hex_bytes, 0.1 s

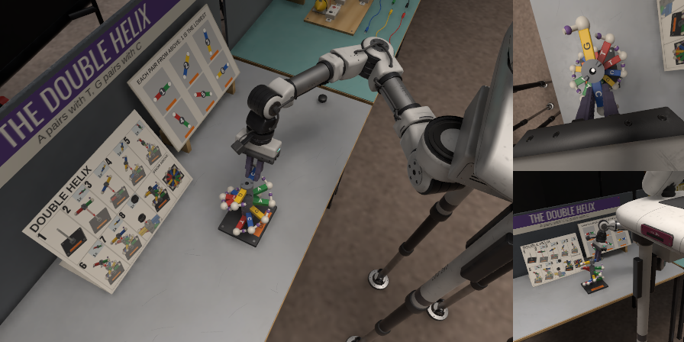R -11 847 562, -13 95 -28, -90 0 44, 15. Base. Camera 1803, 0 83 56, 100 0 0

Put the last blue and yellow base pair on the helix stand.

7FF802804800800800FFF800800800
